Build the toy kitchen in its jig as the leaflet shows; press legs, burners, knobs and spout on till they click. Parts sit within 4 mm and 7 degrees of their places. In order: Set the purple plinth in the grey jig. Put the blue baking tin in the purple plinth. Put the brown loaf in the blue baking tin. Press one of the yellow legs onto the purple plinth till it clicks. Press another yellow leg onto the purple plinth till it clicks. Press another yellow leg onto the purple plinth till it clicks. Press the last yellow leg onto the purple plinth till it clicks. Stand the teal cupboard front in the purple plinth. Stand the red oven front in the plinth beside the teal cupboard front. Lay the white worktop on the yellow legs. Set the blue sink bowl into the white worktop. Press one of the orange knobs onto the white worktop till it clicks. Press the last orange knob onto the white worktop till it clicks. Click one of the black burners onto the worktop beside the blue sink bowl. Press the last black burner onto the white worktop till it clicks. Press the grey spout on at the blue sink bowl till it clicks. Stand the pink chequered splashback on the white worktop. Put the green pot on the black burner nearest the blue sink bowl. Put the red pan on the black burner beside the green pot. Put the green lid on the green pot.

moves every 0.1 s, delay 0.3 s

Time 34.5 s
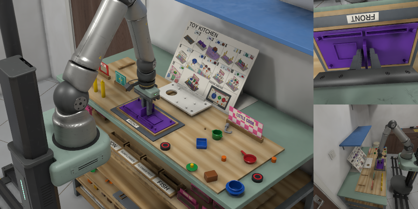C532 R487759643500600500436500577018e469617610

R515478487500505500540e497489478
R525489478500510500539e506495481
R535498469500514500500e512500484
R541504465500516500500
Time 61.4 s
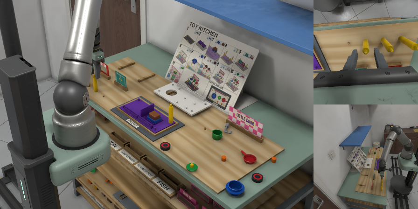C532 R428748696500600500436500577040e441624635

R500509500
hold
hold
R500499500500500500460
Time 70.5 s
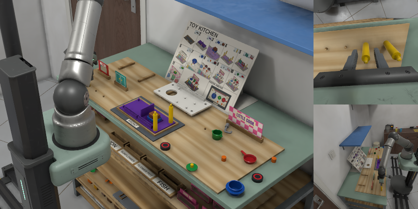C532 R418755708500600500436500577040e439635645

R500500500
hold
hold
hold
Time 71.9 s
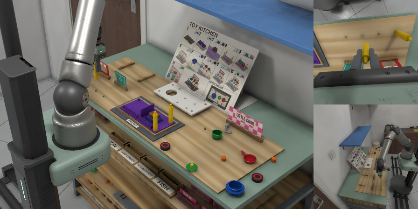C532 R435740698500600500436500577017e448622631

R553501466
R553501467500499500500
R548502469
R541505473
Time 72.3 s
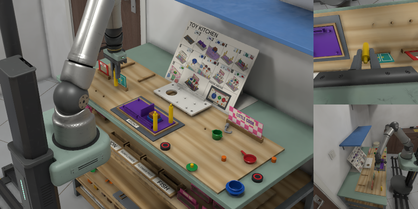C532 R456741685500600500436500577017e456618622

R528510482
R515513491
R506509497
hold
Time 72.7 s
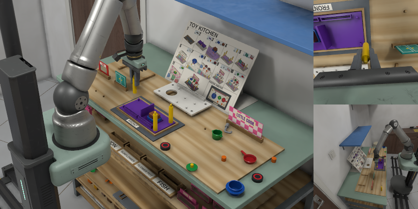C532 R477743671499600501436499576017e466616613

hold
hold
hold
hold
hold
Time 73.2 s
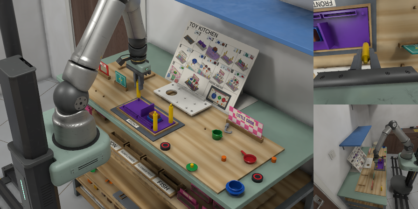C532 R478745671500600500436500576017e467617613

R499500500
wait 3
R500504500
R500508499499500499500
R500510499e504505505
R500510499
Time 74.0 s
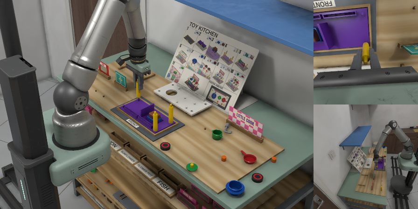C532 R478746671500600500436500576017e467618614

R501511500
R500509500
R500506500
hold
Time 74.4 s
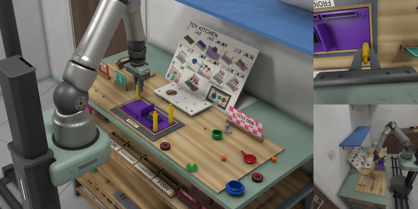C532 R478750670500600499436501576017e468620616

hold
R500503500
R500500500500500500514
hold
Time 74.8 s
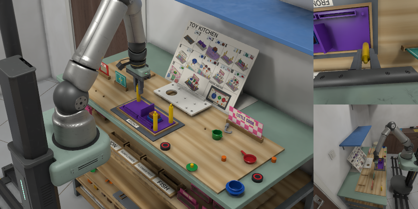C532 R478751670500600500436501576017e468620616

hold
hold
R500498500
R500491500
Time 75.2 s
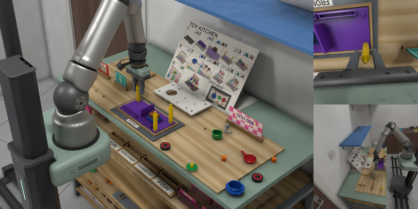C532 R478751670500600500435500576031e468620616

R500482500
R500471500
R499463501500500500513
R494461505
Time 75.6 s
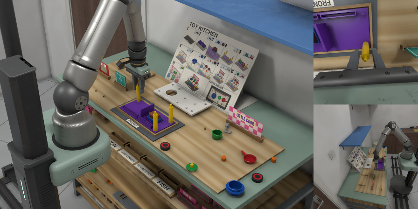C532 R478748670500600500436501576031e468619615

R486466511
R473481520
R463496528
R456504534
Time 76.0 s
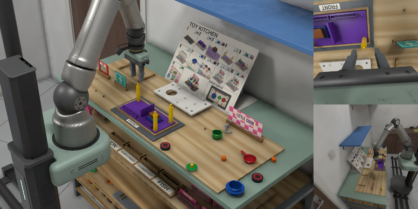C532 R476732672501600500436500576044e463612608

R453506536
R452508535
R453508535e489516530
R453507536
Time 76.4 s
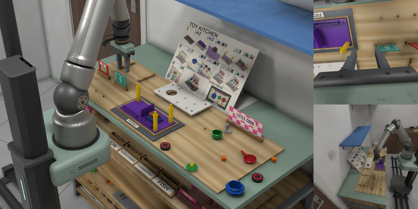C532 R456730687501600499435501576044e455614617

R453507536
R452508536
R454508535
R457507532
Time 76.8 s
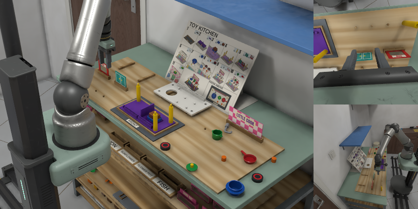C532 R438733701501600499436501576044e451620627

R461505529
R471504522
R482503514
R491501507
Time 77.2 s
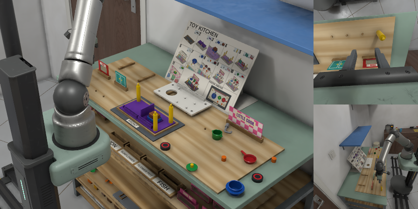C532 R415737717501600499435501576044e438632643

hold
hold
hold
hold
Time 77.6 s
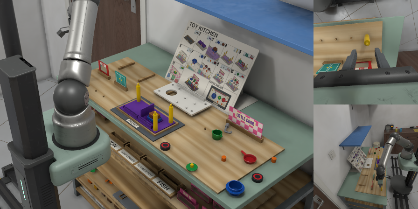C532 R410738721501600499435501576044e435635646

R497506499500501501496
R495513498
R495520498
R496523499
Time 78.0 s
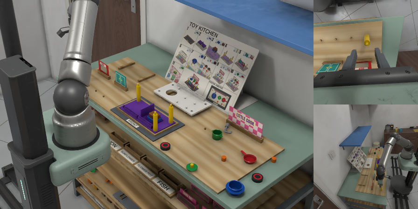C532 R410738721500600500436500577040e435636646

R498525500e501512508
R499523500e502512508
R499520500
R499515500
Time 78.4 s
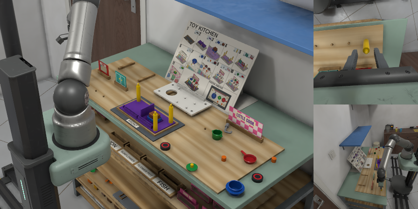C532 R408748720500600500436500577040e434640649

R500508500
hold
R500500500
R500500500501500500460
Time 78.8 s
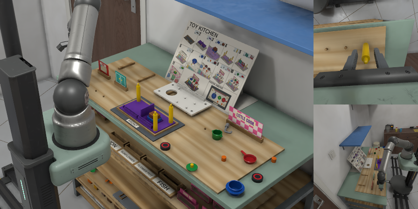C532 R408755720500600499436500577040e434644651

hold
R500500500500500500500
hold
R500500500
hold
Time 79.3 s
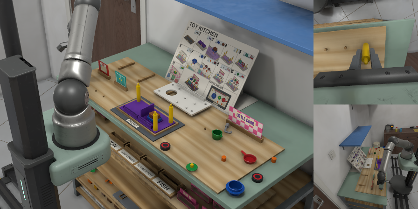C532 R408755720500600500436500577017e434643651

hold
R500491500
R501481499
R504473495
R509471489
R521479476
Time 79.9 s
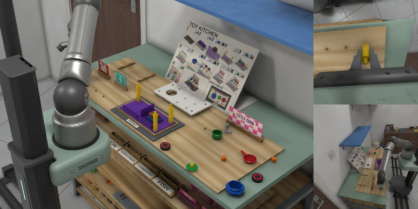C532 R408754720500600500436500577017e434643651

R531489464
R537495457
R539498454e522475470
R540500453e522478469
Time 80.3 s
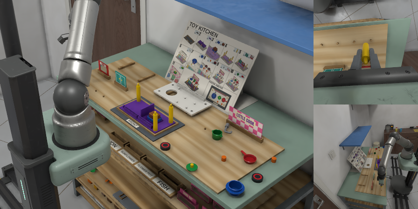C532 R415742712500600500436499577017e440629640

R540500453
R539500453
R540500453
R540499454
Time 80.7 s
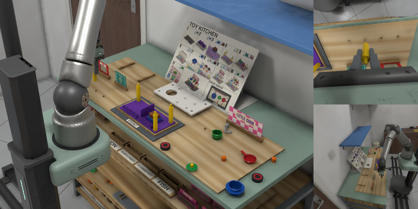C532 R433741692500600501436499577017e449619626

R539499455
R535502458
R530505464
R520509476499499499500
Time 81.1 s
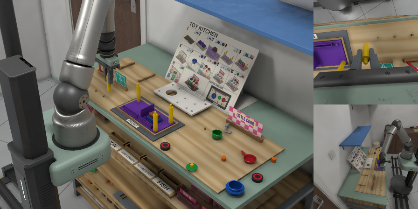C532 R450741671500600501436499577017e454611612

R511512488
R504509495
hold
hold
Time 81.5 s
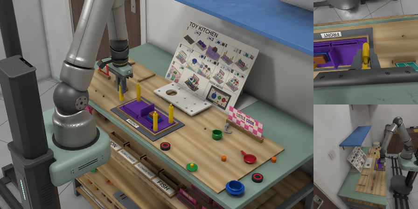C532 R462744658500600500436500576017e458611608

hold
R501504501
R501509500501501500500
R501511500
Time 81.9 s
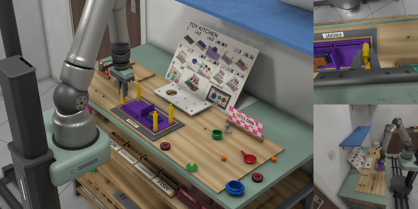C532 R462746657500600500435500576017e458611608

R500510500
R500510500
R500509500
R500505500
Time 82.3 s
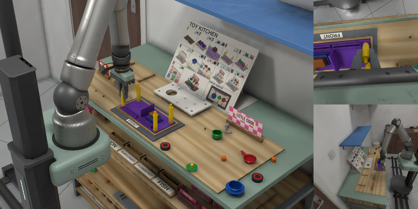C532 R463749657500600501436500577017e459613611

hold
hold
R500502500
R500501500500500500514
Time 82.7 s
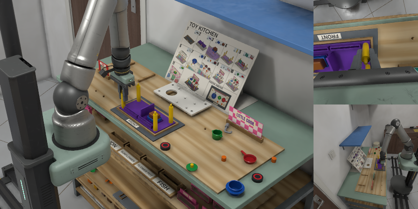C532 R462751657500600500436500577017e459613613

R500500500
hold
hold
R500498500
R500491500
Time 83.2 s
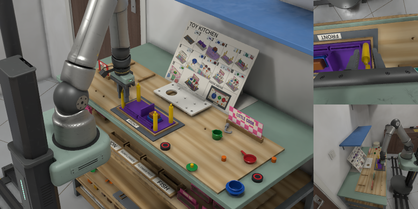C532 R463751657500600500436500577031e459614613

R500482500e500492484
R501471500e496487476
R501463501500501500513
R499462506500505500500
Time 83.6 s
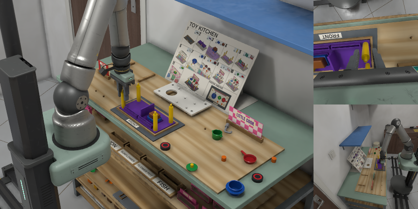C532 R462747657500600500436500577031e459611609

R498468513500512501500
R497484524500521501500
R496499533499529500500
R496508538499534500500
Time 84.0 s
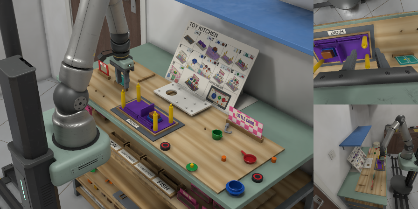C532 R462733659501600501441500581044e454606600

R496511540500537500500
R496512540501538500500
R495512541501538500500
R495511541500537500500
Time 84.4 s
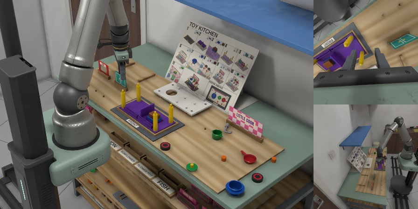C532 R460733676500600499491501600044e453611612

R495511541500536500500
R496510538501535500500
R496509533501531500500e494518524
R497507525501523500500
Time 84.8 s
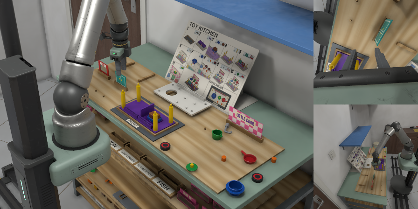C532 R458738694500600499547501588044e449620627

R499504517501515500500
R499501508500507500500
R500501502500502500500
hold
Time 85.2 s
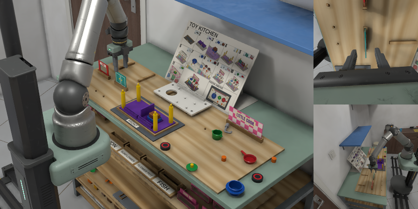C532 R457741706499600500576500565044e447626636

hold
R499508498500499499482
R499517496
R499524496
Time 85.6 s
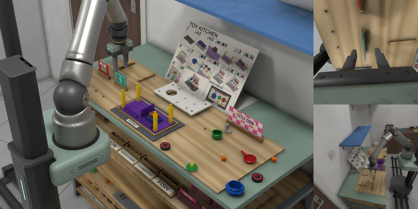C532 R457741706499600500577501564044e447627636

R499526498
R499524499
R500519500
R500511500
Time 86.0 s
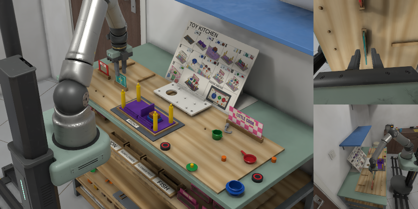C532 R456749705500600500576500564026e447629638

hold
hold
R500500500501500500474
hold
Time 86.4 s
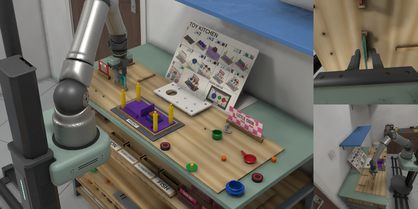C532 R456756705500600500576500565026e447633642

R500500500500500500500
hold
hold
hold
